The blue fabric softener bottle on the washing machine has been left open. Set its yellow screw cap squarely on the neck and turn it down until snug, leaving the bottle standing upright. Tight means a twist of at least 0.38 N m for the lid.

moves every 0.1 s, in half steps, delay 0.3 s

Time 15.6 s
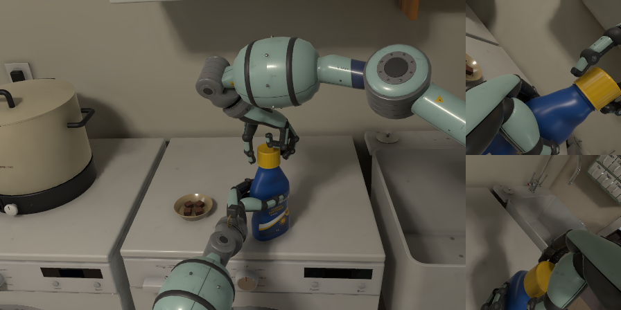C530 R513616451501600498597500526056t515511624i524581625m506582625r490542561e563562407 L512641451585508552552500415049t516486625i521423625m504423625r487423622e470633323

R504498498500414500500e550490528
R503498496500410500500
R504498498500408502500
R504498498498410502500
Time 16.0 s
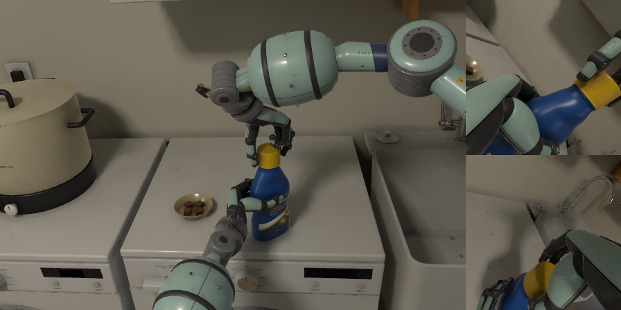C530 R513616451501600499575500567056t515511624i524582625m506582625r490540565e574553410 L512641451585508552552501415049t515486625i521423625m504423625r488423621e470633323

R505498495498410500500
R506498497500410500500
R504498499500408502500
R504498499498410502500
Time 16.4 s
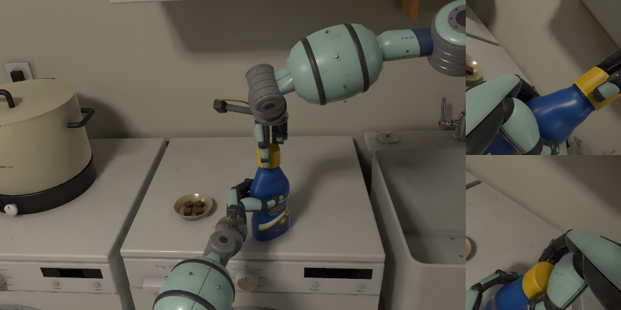C530 R513616450501600500513500599056t515511624i524582625m506582625r490540566e592550417 L512641451585508552552500415049t515486625i521423625m504423625r488423621e470633323

R504498499498416500500
R504498501498424500500
R502500502498428500500
R502500500498436502500
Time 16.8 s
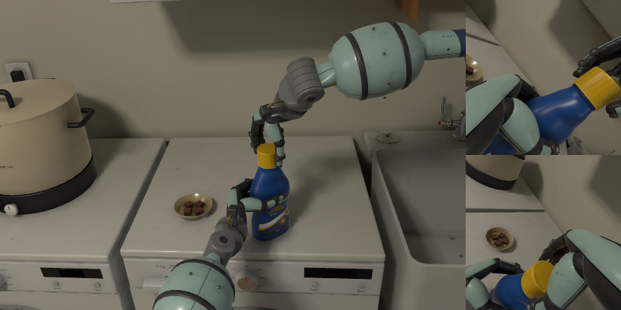C530 R513616450500600501440499580056t515511624i524582625m506582625r490540566e614556424 L512641451585508552552500415049t515486625i521423625m504423625r488423621e470633323

R502498500498452502500e487534512
R502498498500476500500
R501498496
hold
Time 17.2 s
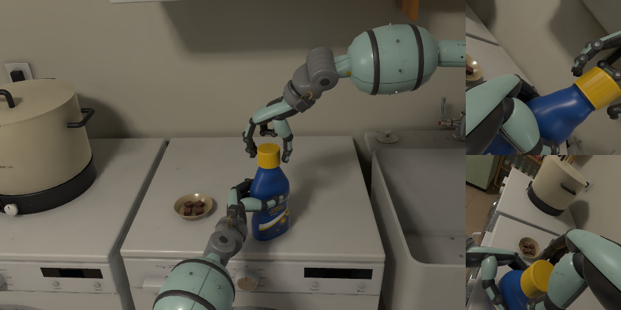C530 R513616451500600501410499543056t515511624i524582625m506582625r490540566e619563426 L512641451585508552552500415049t515486625i521423625m504423625r488423621e470633323

Rt500503500i500497500m500497500
Rt500505500i500495500m500495500
Rt500505500i500495500m500495500
Rt500505500i500495500m500495500
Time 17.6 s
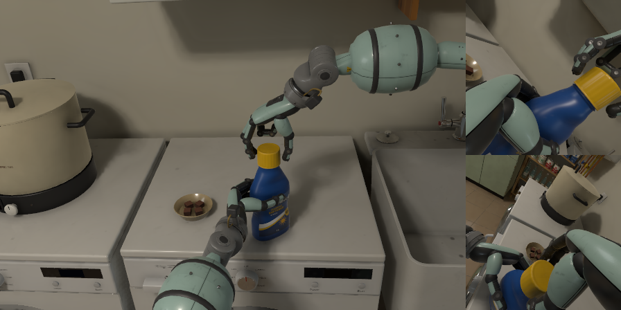C530 R513615451500600501406499533056t515511624i524582625m506582625r490540566e619564427 L512641451585508552552500415049t515486625i521423625m504423625r488423621e470633323

Rt500504500i500495500m500495500
Rt500499500i499500500m500495500
Rt499500500i500499500m500499500
Rt500511498i499494499m500496498r500500499
